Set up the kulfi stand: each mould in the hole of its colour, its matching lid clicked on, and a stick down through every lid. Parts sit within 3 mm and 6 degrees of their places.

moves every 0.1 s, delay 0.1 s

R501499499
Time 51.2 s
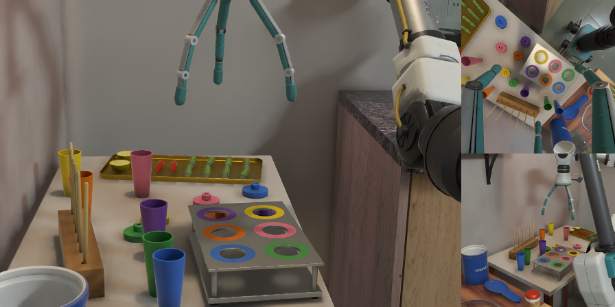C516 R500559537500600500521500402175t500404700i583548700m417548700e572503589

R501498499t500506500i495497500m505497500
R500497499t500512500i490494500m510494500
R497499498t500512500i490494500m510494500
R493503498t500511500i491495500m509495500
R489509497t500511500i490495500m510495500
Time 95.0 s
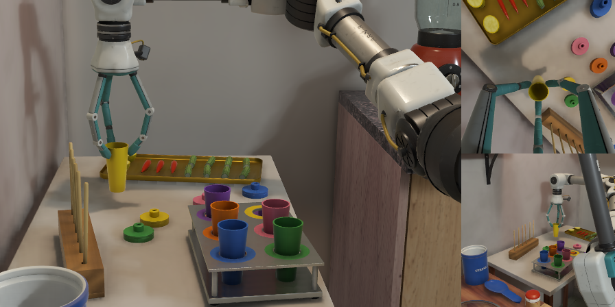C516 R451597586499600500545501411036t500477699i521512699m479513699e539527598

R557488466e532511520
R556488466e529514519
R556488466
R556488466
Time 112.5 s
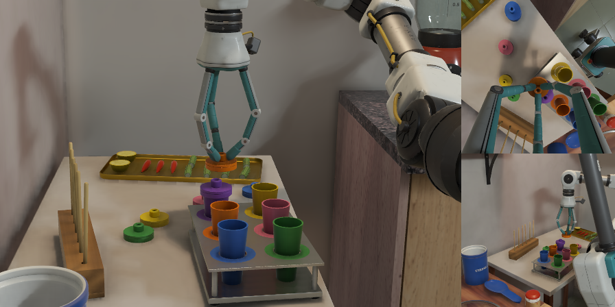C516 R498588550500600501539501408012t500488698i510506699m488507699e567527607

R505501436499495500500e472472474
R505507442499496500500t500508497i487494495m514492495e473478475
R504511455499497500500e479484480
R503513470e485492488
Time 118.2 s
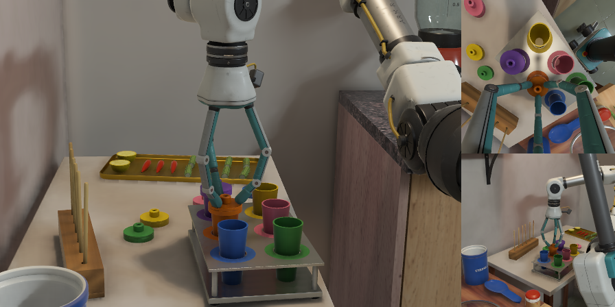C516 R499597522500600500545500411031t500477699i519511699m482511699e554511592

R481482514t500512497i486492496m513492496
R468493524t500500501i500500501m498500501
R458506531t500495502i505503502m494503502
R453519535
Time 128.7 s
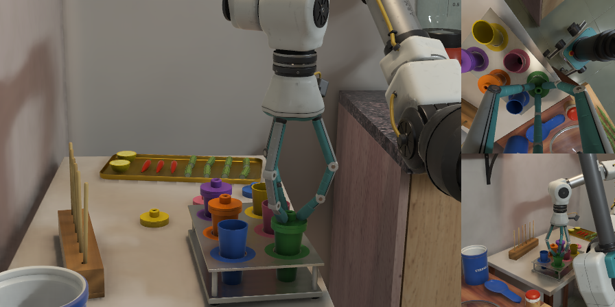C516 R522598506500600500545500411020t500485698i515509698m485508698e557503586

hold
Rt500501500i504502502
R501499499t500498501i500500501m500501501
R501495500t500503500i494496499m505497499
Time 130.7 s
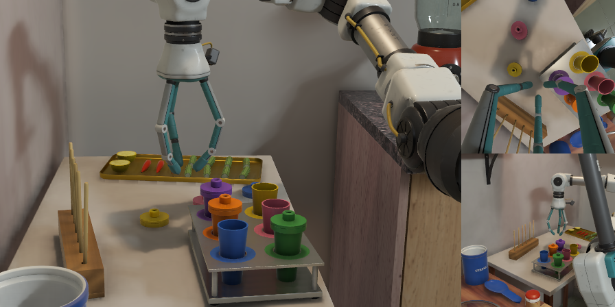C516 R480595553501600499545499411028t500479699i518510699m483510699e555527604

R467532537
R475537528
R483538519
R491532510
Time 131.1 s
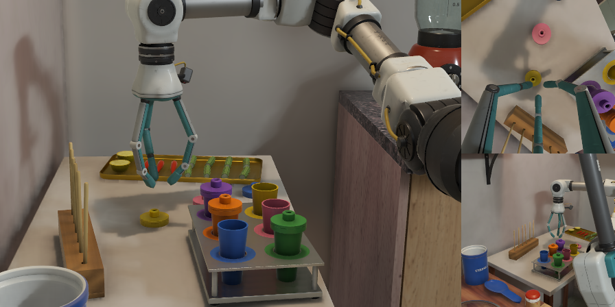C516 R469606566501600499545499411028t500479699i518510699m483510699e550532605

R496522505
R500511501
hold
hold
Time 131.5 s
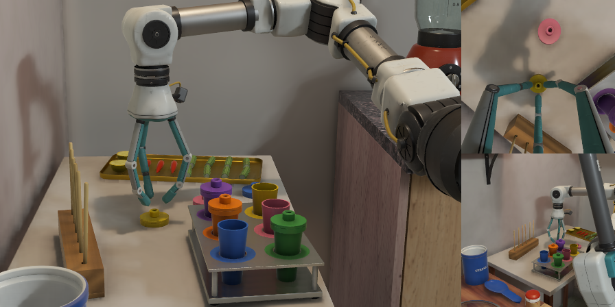C516 R468614568500600500545500411028t500479699i518510699m483510699e549536606

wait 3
R501498499
R501497499
hold
hold
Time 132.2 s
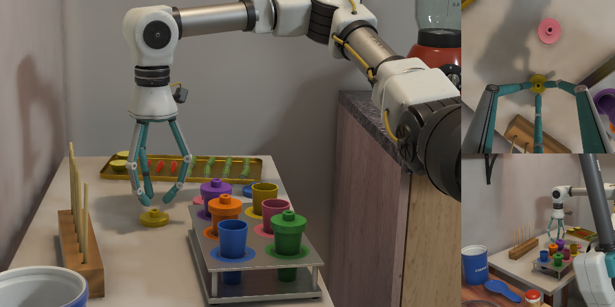C516 R468614568500600500545500411028t500479699i518510699m483510699e549536606

hold
R501502499
R501506499
R502511499
R502513499t500503500i498499500m502499500
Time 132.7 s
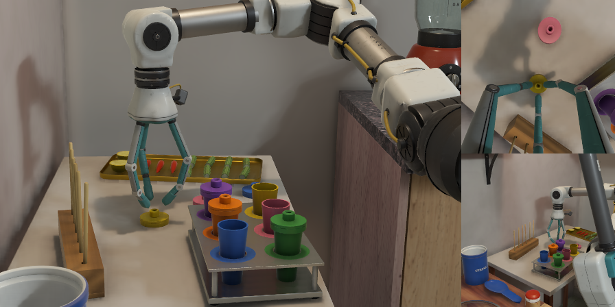C516 R467615568500600500545500411028t500479699i518510699m483510699e549536606

R502511499t500505500i496498500m504498500
R501508499t500505500i496498500
Rt500505500i496498500m504497500
Rt500505500i496498500m504497500
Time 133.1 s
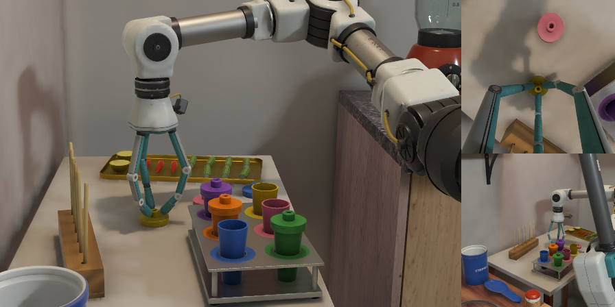C516 R468619568500600500545500411019t500484699i514508699m486508699e548537607

Rt500505500i496498500
Rt500501500i499500500m501500500
Rt500504498i494497498m506497498
Rt500508496i489493495m511493495
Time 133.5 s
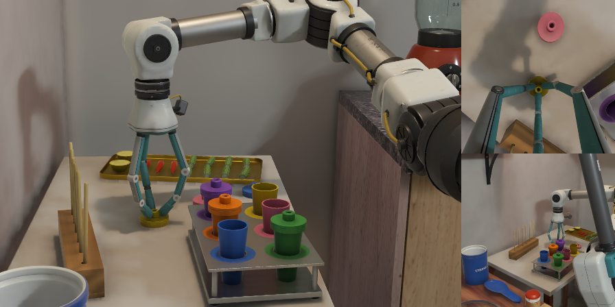C516 R468620568500600500545500411015t500487700i513508700m488508700e548538607

R502496499t500511496i486491494m514491494
R502490499
R505479498t500509497i487493495
R509465496e505494499
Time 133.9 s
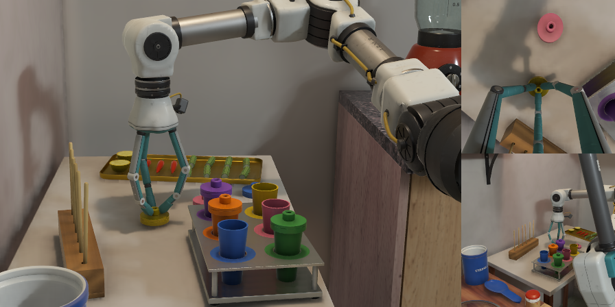C516 R468618568500600500545500411012t500489699i511506699m489507699e548537607

R518455491e511493501
R530450486
R541453482
R549458479
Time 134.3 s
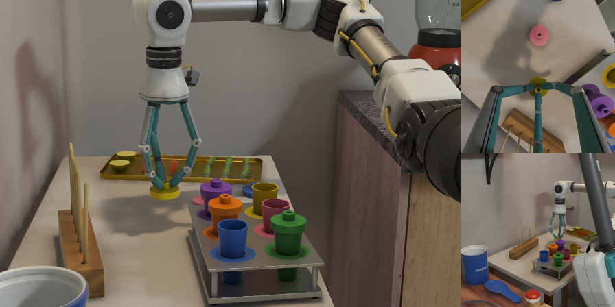C516 R474603564499600500545500411012t500489699i511506699m488507699e553535607

R554465476
R557470475
R559475474
R560479473e524500505
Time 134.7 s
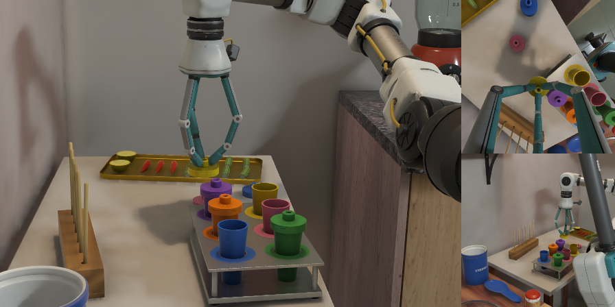C516 R492592556499600500545500411012t500489699i511506699m488507699e562534610

R558488474e526496502
R552499476e523500503
R540508482
R524513489
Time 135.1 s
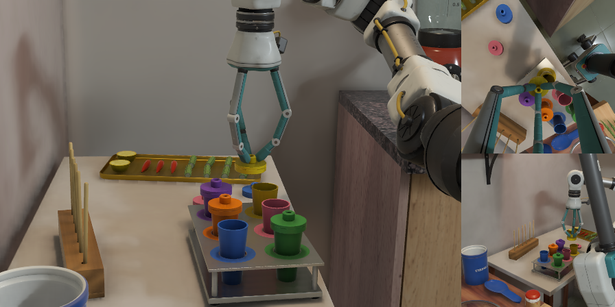C516 R511589547499600500545501411012t500489699i511506699m488507699e571533610

R512511494
R505507497
hold
Ri487494495m514492494
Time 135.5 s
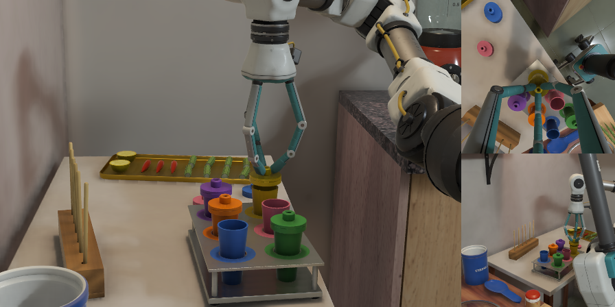C516 R515592545500600500545500411012t500489699i511506699m488507699e573536612

hold
hold
R500501499
R500504500
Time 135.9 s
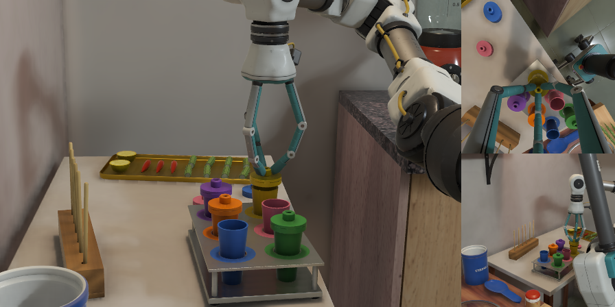C516 R515593545500600500545500411012t500489699i511507699m489507699e573536612

R500507500
R500509499
R500512499
R501515498
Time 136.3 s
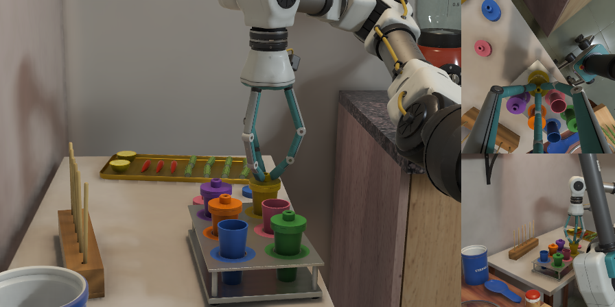C516 R515596546500600500545500411012t500489699i511507699m489507699e572538612

R502517498
R502518498
R501517498
hold
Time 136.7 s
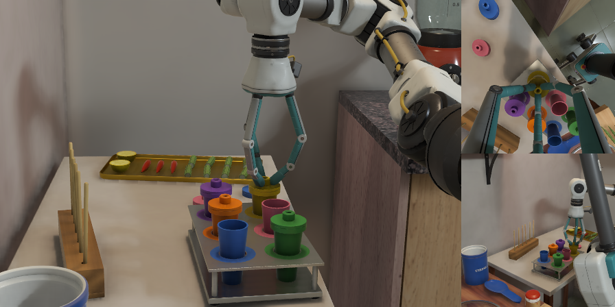C516 R515598545499600500545501411012t500488698i511506697m489506697e572539613

hold
hold
R500507499
R500498500
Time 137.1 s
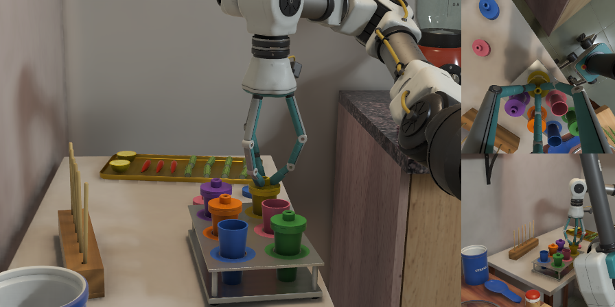C516 R515598545499600500545501411012t500488697i511505697m489506697e572540613

R500490500
R501483499
R502484499i488492495
hold
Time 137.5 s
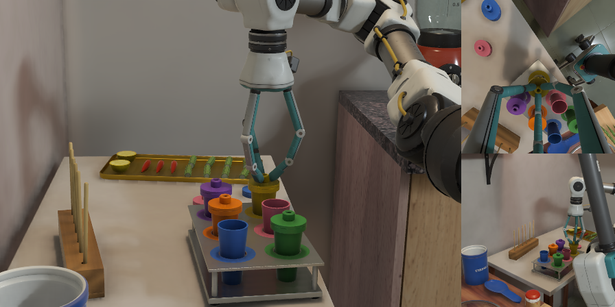C516 R515595546500600500545500411012t500489698i511506698m488507698e572538612

R502495498
Rt500510497i487494495
hold
hold
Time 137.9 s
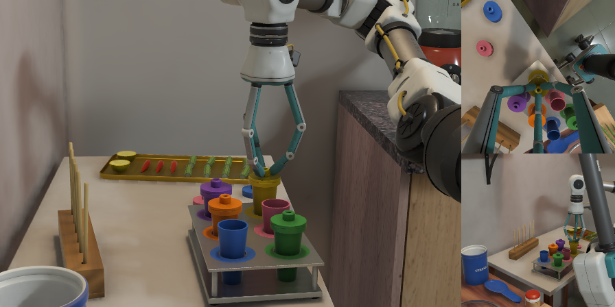C516 R515593546500600500545500411012t500489698i511506698m489507698e573536612

hold
hold
R500500499
hold
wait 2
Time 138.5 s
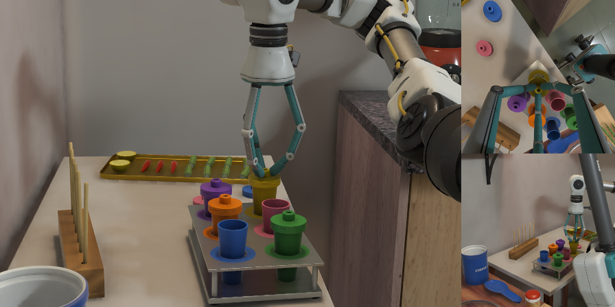C516 R515594546500600500545500411012t500489698i511506698m488507698e573536612

hold
R501502499
R502506498e496511504
R502509498
R501508498t500507498i490495497m510493497
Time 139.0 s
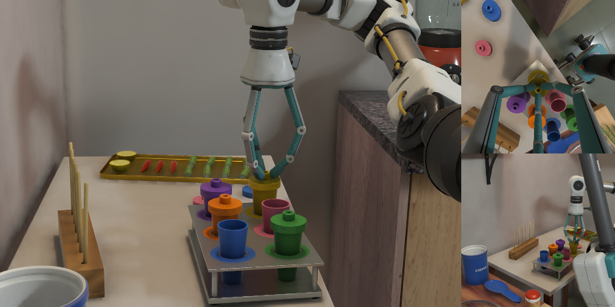C516 R515595545500600500545500411012t500489698i511506698m488507698e572537612

R501506499t500502499i497498499m504498499
R501503499t500499500i501500500m500501500
Rt500499500i501500500m499501500
R501501499t500498500i502501500m498501500
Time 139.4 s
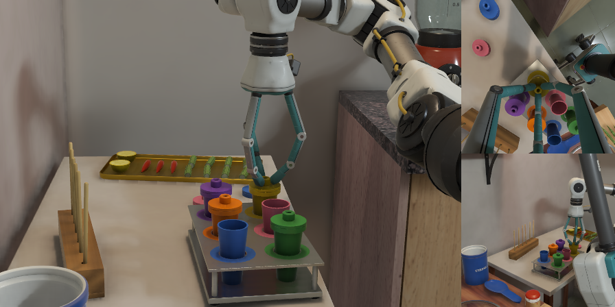C516 R515597545500600500545500411015t500487699i512507699m487508699e572539613

Rt500498500i502501500m498501500
Rt500496500i504503500m497502500
Rt500496500i504503500m496502500
Rt500496500m496502500
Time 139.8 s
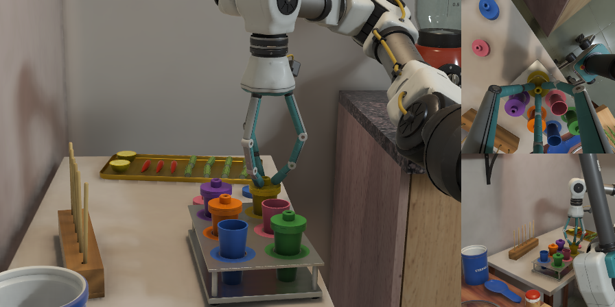C516 R515597545500600500545500411019t500485698i514508698m485509699e571539613

R500498499t500497500i503502500m497502500
R500494499
R499489501i500501500
R495486510i499500500m501499500
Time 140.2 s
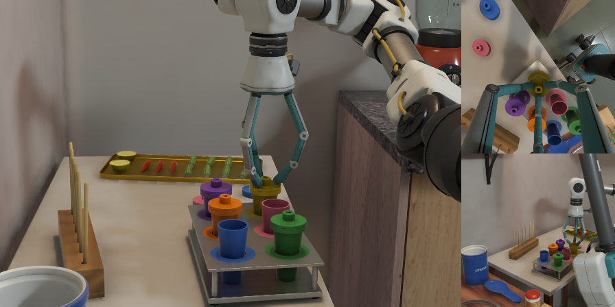C516 R515597546500600500545500411027t500481698i518510698m482511699e571539613

R489486520t500504500i494496499m507496499e510498500
R481495533t500499501i501500501m500500501e515500501
R476504542t500503500i496497500m505497499e514505503
R473513548t500496501i504502502m496502501
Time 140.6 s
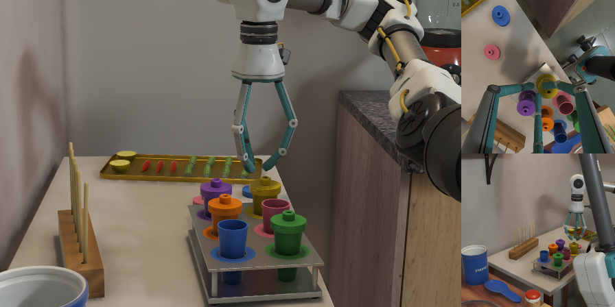C516 R511594553500600500545500411022t500482699i515509698m485509699e574538613

R472517549
R472520549
R473521548i501501500
R473522548
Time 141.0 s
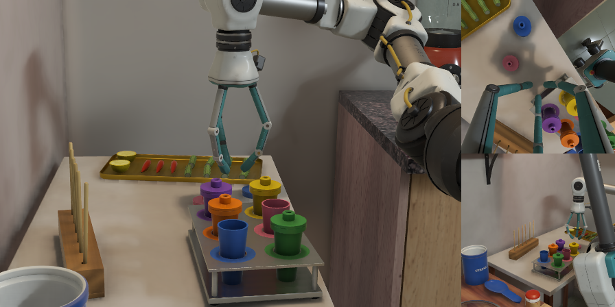C516 R501600571500600499545499411028t500480699i518510700m483510699e578542614

R474523546
R478524540
R483523531
R490519520
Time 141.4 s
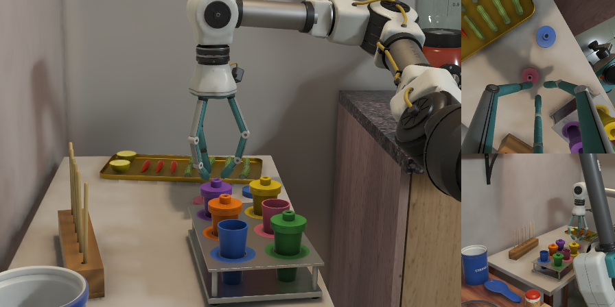C516 R492609586500600499545499411028t500480699i518510700m482510699e577544615

R495514510
R498508503
hold
hold
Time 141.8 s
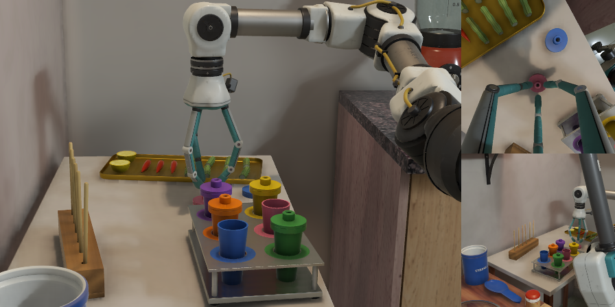C516 R490614591500600500545500411028t500480699i518510700m482510699e576545615

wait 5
R501498500
hold
hold
R502498499
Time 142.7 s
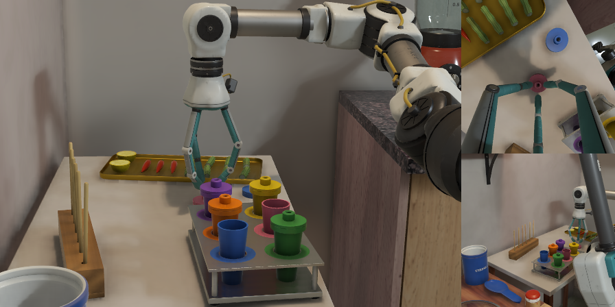C516 R490614591500600500545500411028t500480699i518510700m482510699e576545615

hold
hold
R501501499
R501505499
R501509499
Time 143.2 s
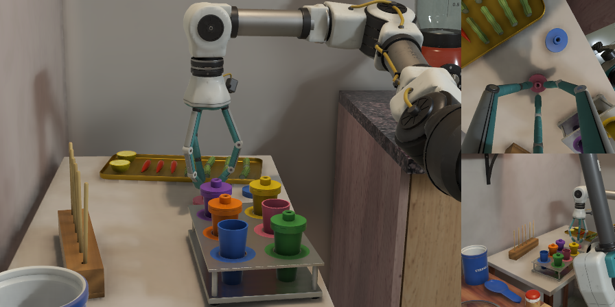C516 R490614591500600500545500411028t500480699i518510700m482510699e577545615

R501512499
R501511499t500505500i496497500m504498500
R501509499
R501505500t500505500i496497500
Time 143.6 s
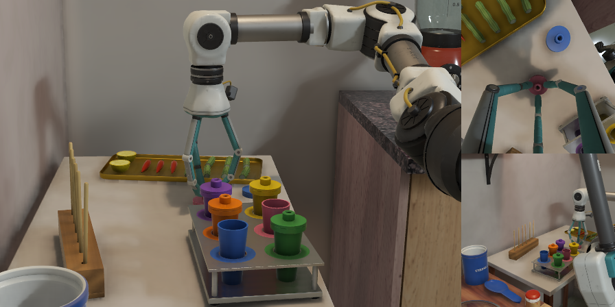C516 R490618591500600500545500411026t500481699i517510700m483510699e577545615

R501502500t500505500i495498500m504498500
Rt500505500i495498500m503498500
Rt500505500i495498500m503498500
Rt500502499i497497498m503498499
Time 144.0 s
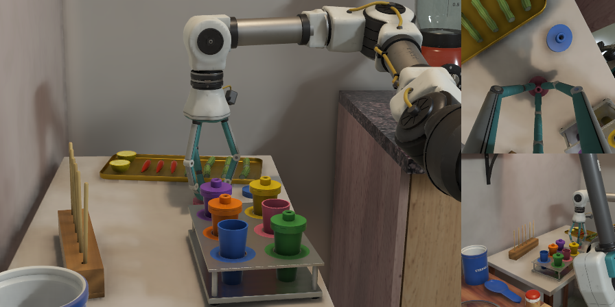C516 R490619591500600500545500411015t500487700i512507700m487508699e577545615

Rt500506498i492494496m509495497
R501498499t500510496i487491494m514492495
R502493498t500511496i486492494m514493494e498505501
R503485496
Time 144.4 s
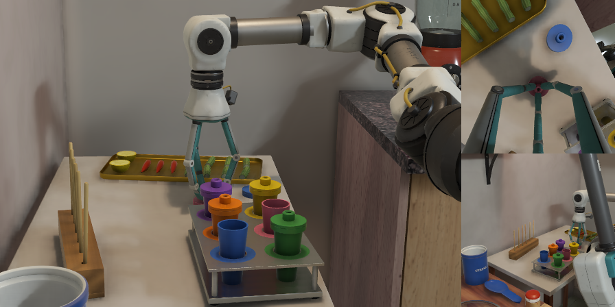C516 R490620591500600500545500411013t500488699i511506699m489506699e577545615

R505473491i485492494
R508464484m512493495
R513457473i486492494
R518457463
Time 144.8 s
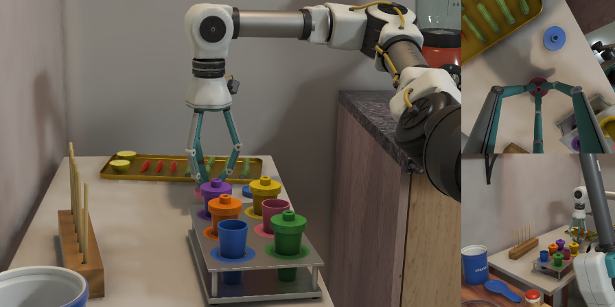C516 R491612588500600500545500411012t500489699i511507699m489507699e577545615

R522460454
R524464450e497482494
R525468447e496478492
R526471445i486491494m513494495e495475490
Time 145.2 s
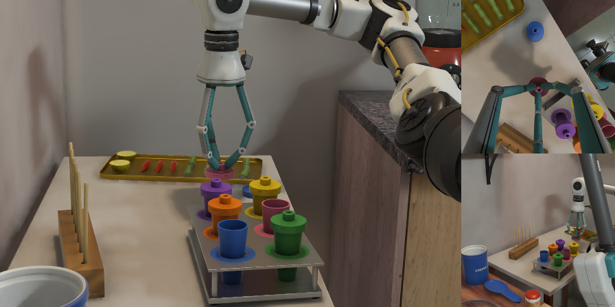C516 R497599574499600500545501411012t500489699i511507699m489506699e576541614

R527474443
R526476443
R527478443
R527481442
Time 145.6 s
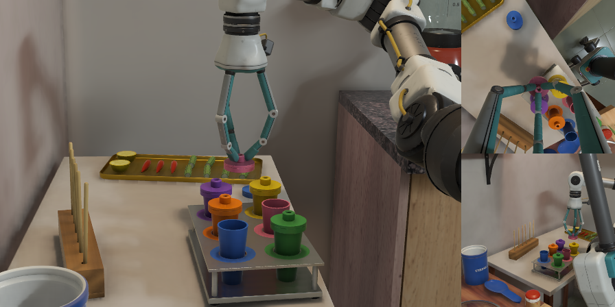C516 R506590555500600501545501411012t500489699i511507699m489507699e575531610

R528487442
R527495444e490473481
R523507452e487483487
R517518464
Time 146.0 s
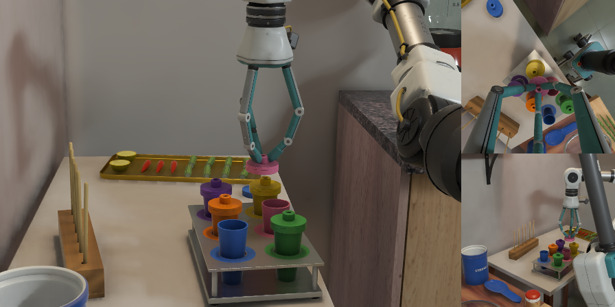C516 R514585535500600501545501411012t500489699i511507699m489507699e573517602

R510521479
R506518490
R503510496
hold
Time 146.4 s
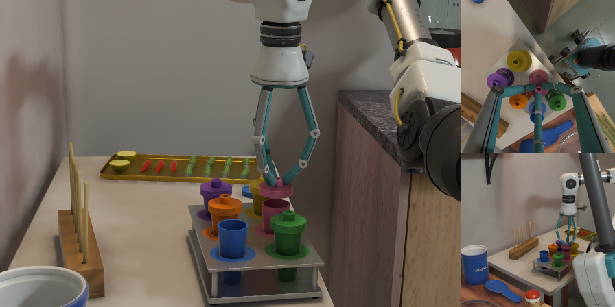C516 R519591526500600501545501411012t500489699i511506699m489507699e569514599

hold
hold
R500502500
R499505500m513495495
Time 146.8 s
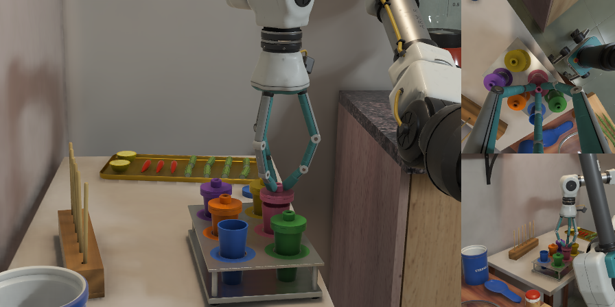C516 R519593526500600500545500411012t500489699i511506699m489507699e569514599

R500508500
R501509500
R501512499
R501515499
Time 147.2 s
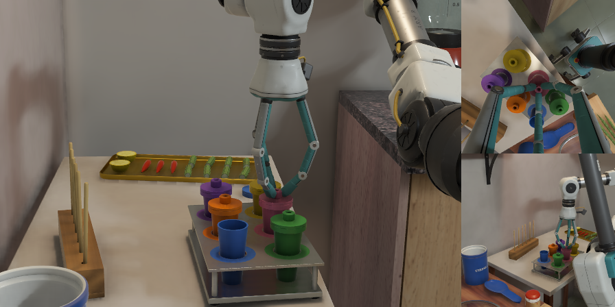C516 R518596526500600500545500411012t500489699i512506699m490507699e568515600

R501517498
R502519499
R502518500m511492496
hold
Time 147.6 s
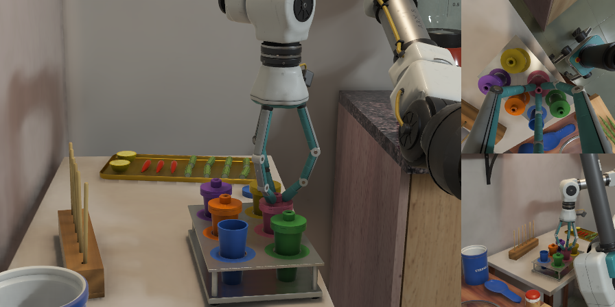C516 R518598525499600500545500411012t500489698i512506697m490507698e567515600

hold
hold
R501508500
R501499501
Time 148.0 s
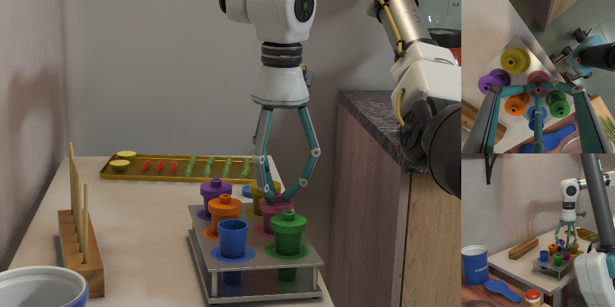C516 R518598525499600500545501411012t500488697i512505697m490506697e567515600

R501491501
R501484500
R502484499
hold
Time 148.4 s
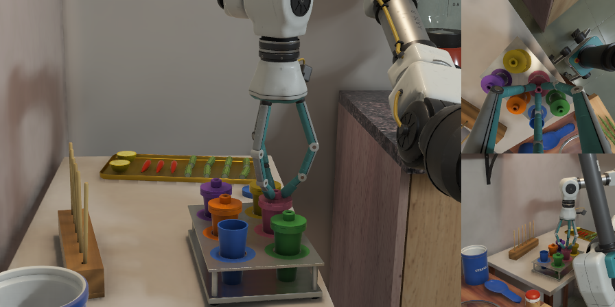C516 R518595526500600500545500411012t500489699i512506699m489506698e568515600

hold
hold
hold
R501502498
R501506497
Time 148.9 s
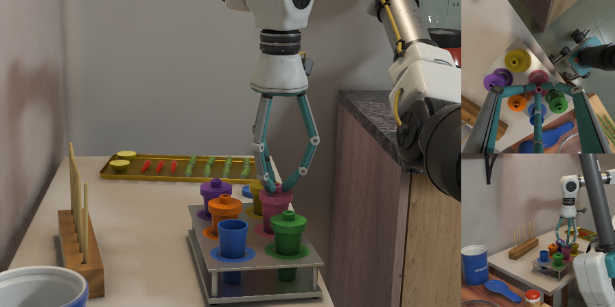C516 R518593526500600500545500411012t500489699i512506699m489506698e569515599

R501508498
R502508499t500507498i489493497m510495497
R501506499t500502499i496498499m503498499
R501504499t500499500i501500500m499500500
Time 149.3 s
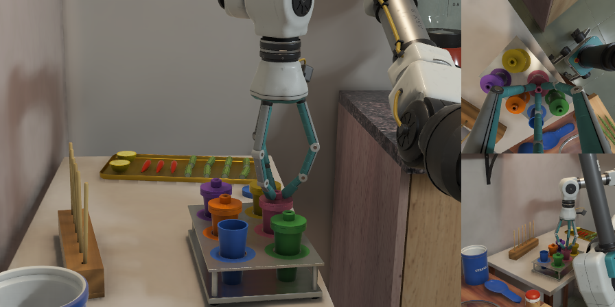C516 R519596525500600500545500411012t500488699i512506699m489506699e568515599

Rt500499500i501501500m499501500
Rt500498500i501501500m498501500
Rt500498500i502501500m498501500
R501500499t500495500i504502500m496502500
Rt500495500
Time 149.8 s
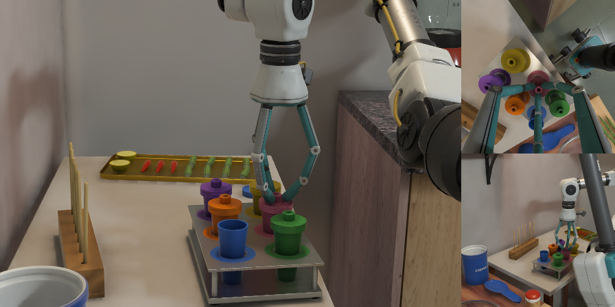C516 R518597525500600500545500411017t500486699i514508699m487508699e568515599

hold
Rt500497501i502501500m498501501
Ri501501500
R501500499
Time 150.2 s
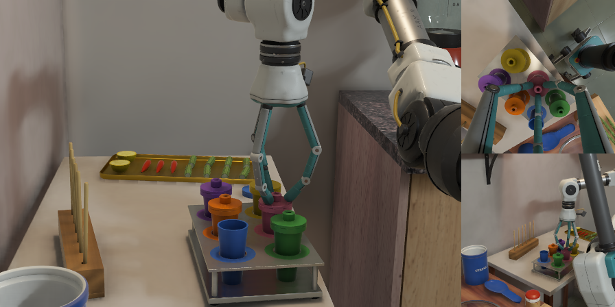C516 R518597525500600500545500411025t500481699i517509699m484509699e568515599

Rm499501500
hold
Rm499502500
Rt500499500m499501500
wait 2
R501494500
